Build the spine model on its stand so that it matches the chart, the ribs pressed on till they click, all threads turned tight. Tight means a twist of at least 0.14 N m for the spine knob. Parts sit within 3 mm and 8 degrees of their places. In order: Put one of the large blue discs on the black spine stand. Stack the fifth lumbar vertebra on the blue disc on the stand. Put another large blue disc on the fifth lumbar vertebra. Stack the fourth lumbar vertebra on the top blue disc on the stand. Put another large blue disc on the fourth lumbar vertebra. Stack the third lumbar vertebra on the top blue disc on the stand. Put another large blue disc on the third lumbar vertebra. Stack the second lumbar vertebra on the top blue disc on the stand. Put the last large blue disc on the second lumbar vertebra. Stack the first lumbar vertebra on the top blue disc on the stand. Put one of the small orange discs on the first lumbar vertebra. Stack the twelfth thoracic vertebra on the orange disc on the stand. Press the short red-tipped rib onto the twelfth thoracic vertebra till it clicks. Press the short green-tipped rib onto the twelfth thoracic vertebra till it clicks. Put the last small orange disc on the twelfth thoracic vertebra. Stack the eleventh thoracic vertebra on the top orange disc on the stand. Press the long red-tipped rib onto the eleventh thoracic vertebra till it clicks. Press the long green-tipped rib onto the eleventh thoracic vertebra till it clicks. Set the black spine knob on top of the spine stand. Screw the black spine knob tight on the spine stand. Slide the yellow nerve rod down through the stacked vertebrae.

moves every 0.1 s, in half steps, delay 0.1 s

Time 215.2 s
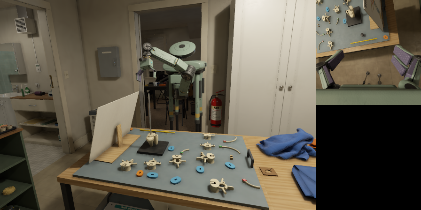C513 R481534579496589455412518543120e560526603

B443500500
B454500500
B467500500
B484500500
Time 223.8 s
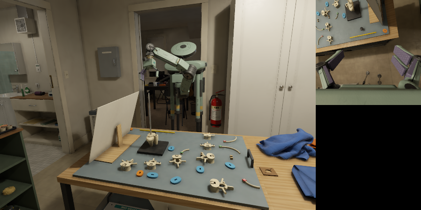C513 R484534587496589454412518543120e565526616

B556500501
B546500500
B532500500
B515500500
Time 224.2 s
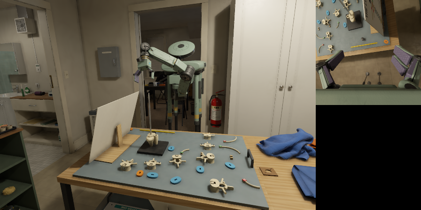C513 R476534566496589455411518543120e557526594

hold
hold
hold
hold
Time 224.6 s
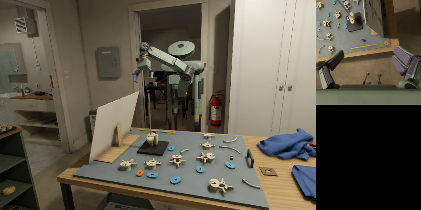C513 R476534565496589454411518543120e556526591

hold
hold
B500500500
B493500500
B481500500
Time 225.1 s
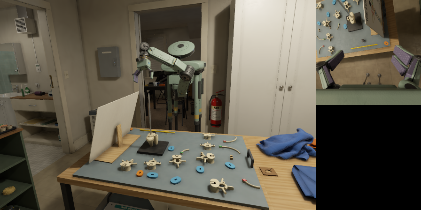C513 R476534565496589455411518543120e556526592

B464500500
B451500500
B442500500
B440500500
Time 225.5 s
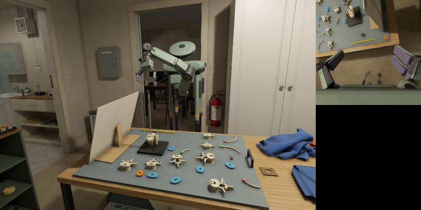C513 R482534582496589455411518543120e562526608

B443500500
B452500500
B465500500
B482500500
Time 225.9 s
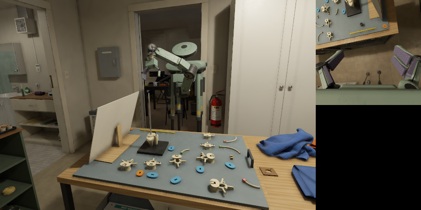C513 R490533602496589454411518543120e569526628

hold
hold
hold
hold
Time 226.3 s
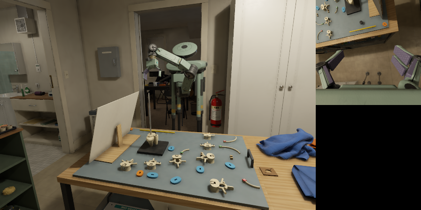C513 R490534602496589455411518543120e570526629

hold
hold
hold
B505500500
B517500500
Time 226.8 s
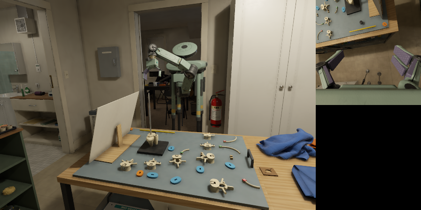C513 R490534602496589454411518543120e570526628

B532500500
B547500500
B556499500
B561499501
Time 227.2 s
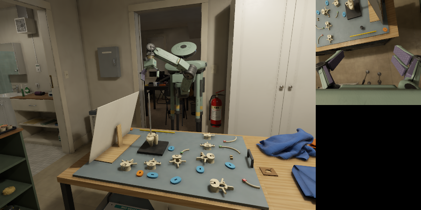C513 R484534586496589454411518543120e564526612

B557499501
B551500500
B538500500
B522500500
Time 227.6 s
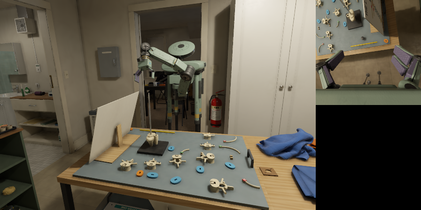C513 R476535565496589455411518543120e556526593

hold
hold
hold
hold
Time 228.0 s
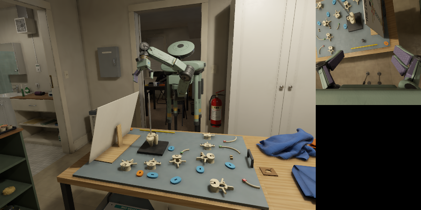C513 R476534565496589454411518543120e555526591

hold
hold
hold
B497500500
B486500500
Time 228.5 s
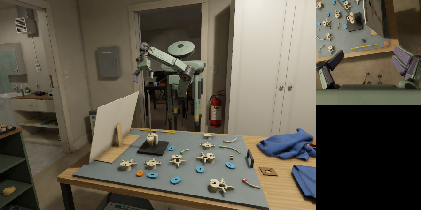C513 R476534565496589454411518543120e556526591

B471500500
B457500500
B446500500
B440500500
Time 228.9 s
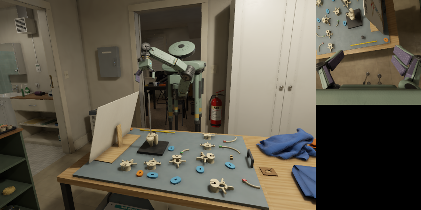C513 R479534574496589455411518543120e559526600

B441500500
B449500500
B461500500
B475500500
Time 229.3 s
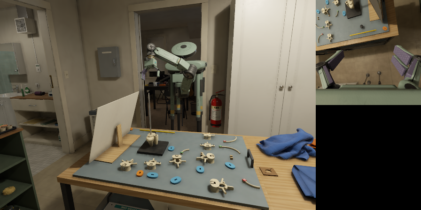C513 R488534598496589454411518543120e569526626

B490500500
hold
hold
hold
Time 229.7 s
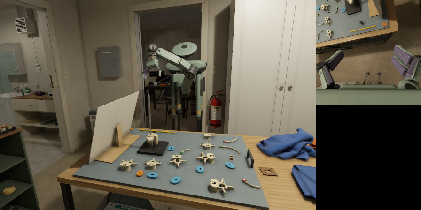C513 R490534602496589454411518543120e570526629

hold
hold
hold
B502500500
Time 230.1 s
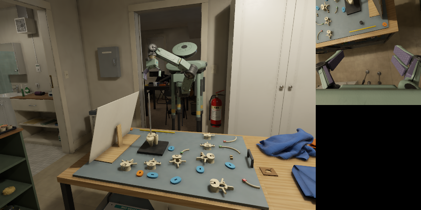C513 R490534602496589454411518543120e570526629

B511500500
B526500500
B542500500
B553499500
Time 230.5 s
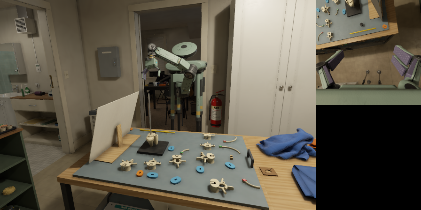C513 R487534594496589454411518543120e566526620

B559499500
B559499500
B553500500
B541500500
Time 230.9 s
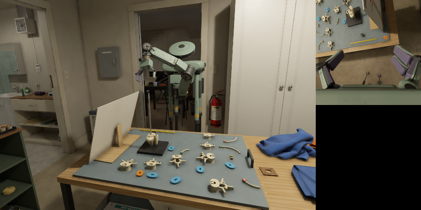C513 R479534573496589455411518543120e560526603

B527500500
B511500500
hold
hold
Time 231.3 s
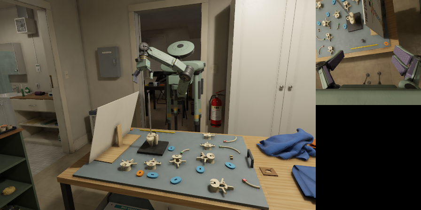C513 R475534564496589455411518543120e555526591

hold
hold
hold
hold
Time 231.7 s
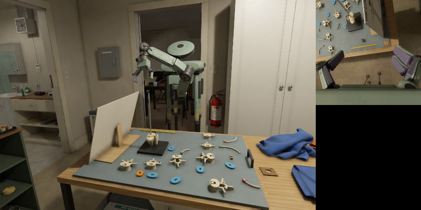C513 R476534565496589454411518543120e555526591

B499500500
B490500500
B476500500
B460500500
B447500500
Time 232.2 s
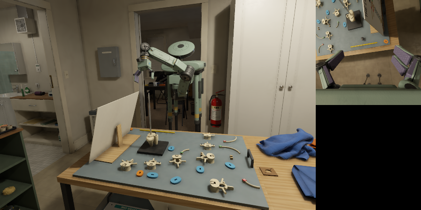C513 R478534572496589455411518543120e558526599

B440500500
B442500500
B447500500
B457500500
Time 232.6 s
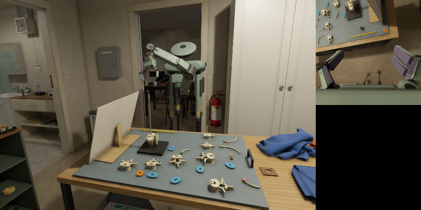C513 R486534593496589454411518543120e565526617

B470500500
hold
hold
hold
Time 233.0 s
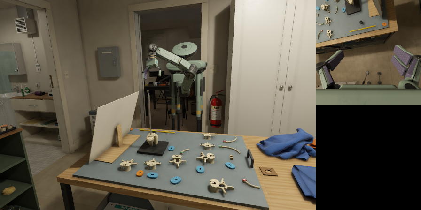C513 R490534602496589454411518543120e569526629

hold
hold
hold
hold
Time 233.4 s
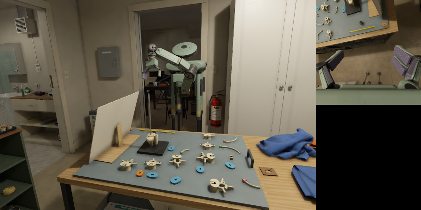C513 R489534602496589454411518543120e569526628

hold
hold
B504500500
B515500500
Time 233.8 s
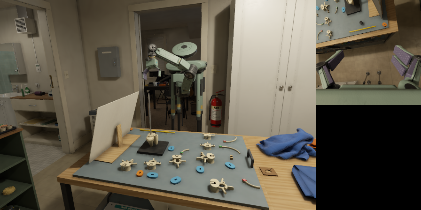C513 R489534602496589454411518543120e569526628

B531500500
B545500500
B555499500
B558499501
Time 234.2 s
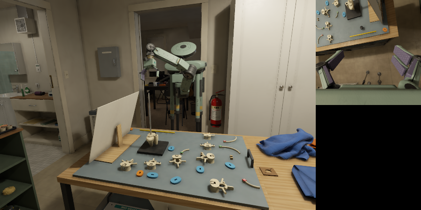C513 R484534586496589454411518543120e563526613

B557499501
B549500500
B537500500
B522500500
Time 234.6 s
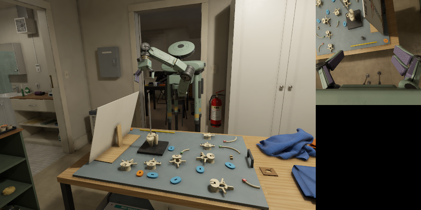C513 R476534566496589455411518543120e556526593

hold
hold
hold
hold
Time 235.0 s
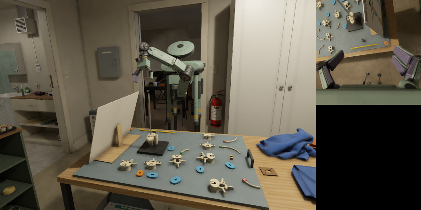C513 R476534565496589454411518543120e555526591

hold
hold
hold
B497500500
B486500500
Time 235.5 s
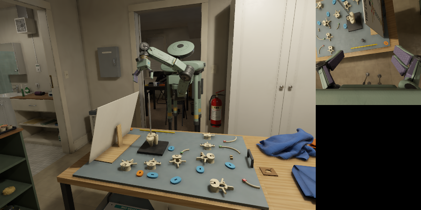C513 R476534565496589454411518543120e555526592

B471500500
B456500501
B446500501
B440500501
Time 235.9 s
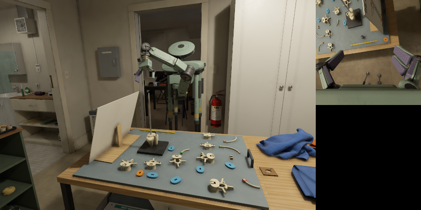C513 R480534577496589455411518542120e561526607

B442500500
B449500500
B462500500
B477500501
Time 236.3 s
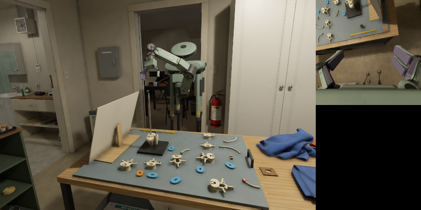C513 R489534599496589454411518542120e569526627

hold
hold
hold
hold
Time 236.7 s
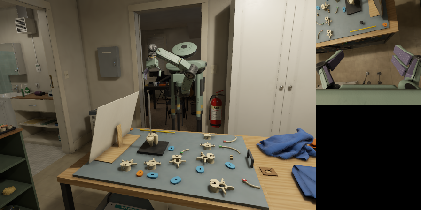C513 R490534601496589454411518542120e570526629

hold
hold
hold
B503500500
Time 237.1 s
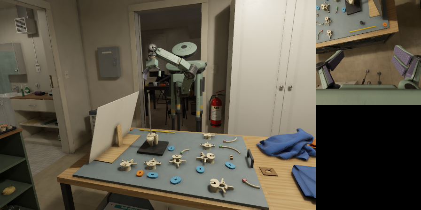C513 R490534602496589454411518542120e569526629

B512500500
B527500500
B542500499
B554500499
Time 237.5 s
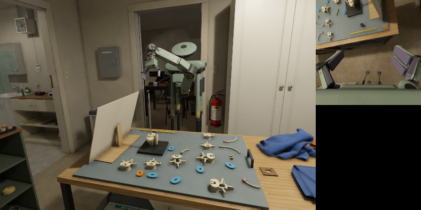C513 R487534593496589454411518542120e566526620

B560500499
B558499500
B552499499
B540500499
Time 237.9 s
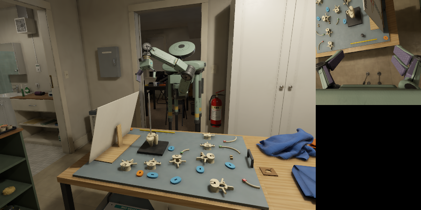C513 R479534573496589455411518542120e559526602

B525500500
hold
hold
hold
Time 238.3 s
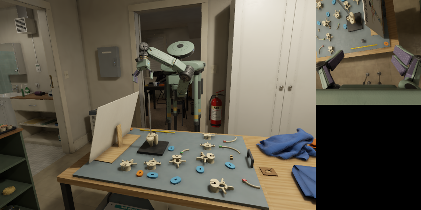C513 R475534564496589455411518543120e555526591

hold
hold
hold
hold
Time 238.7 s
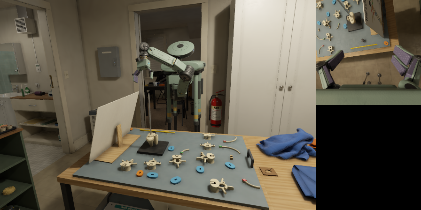C513 R476534565496589454411518543120e555526592

B498500500
B489500500
B475500500
B459500500
B447500500
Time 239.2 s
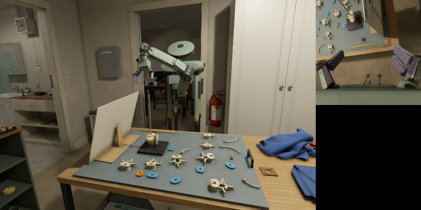C513 R477535568496589455411518543120e557526596

B441500500
B440500500
B447500500
B458500500
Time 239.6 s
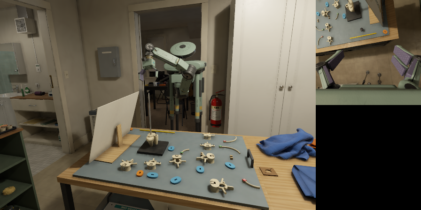C513 R485534591496589454411518543120e565526617

B473500500
B488500500
hold
hold
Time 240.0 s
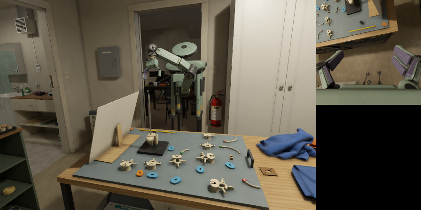C513 R490534603496589454411518542120e569526629

hold
hold
hold
hold
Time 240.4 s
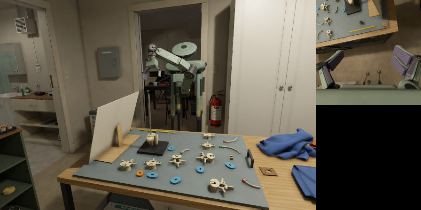C513 R489534602496589454411518543120e569526629

B501500500
B509500500
B522500500
B538500500
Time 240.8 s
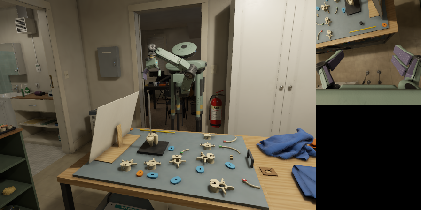C513 R488533600496589454411518543120e568526626

B551499500
B558499500
B558499501
B554500501
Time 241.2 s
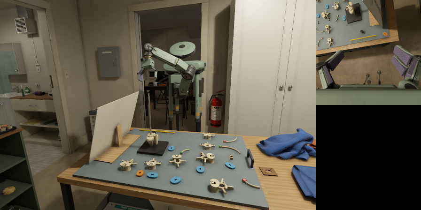C513 R480534578496589455411518542120e560526605

B546500500
B531500500
B515500500
hold
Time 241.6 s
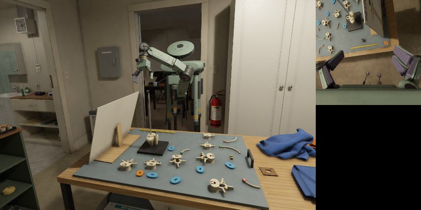C513 R475535564496589455411518542120e555526591

hold
hold
hold
hold
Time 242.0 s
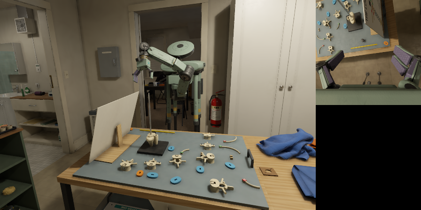C513 R475534565496589454411518542120e555526592

hold
B500500500
B493500500
B481500500
B465500500
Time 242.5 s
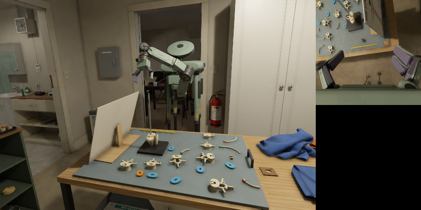C513 R476535567496589455411518542120e556526594

B451500500
B442500500
B439500501
B444500501
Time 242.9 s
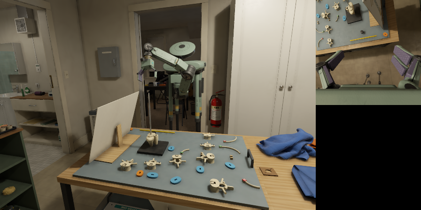C513 R484534589496589454411518542120e564526615

B452500500
B465500500
B482500500
hold
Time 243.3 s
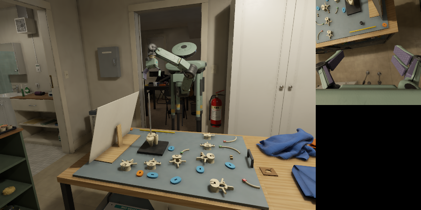C513 R490534603496589454411518542120e569526630

hold
hold
hold
hold
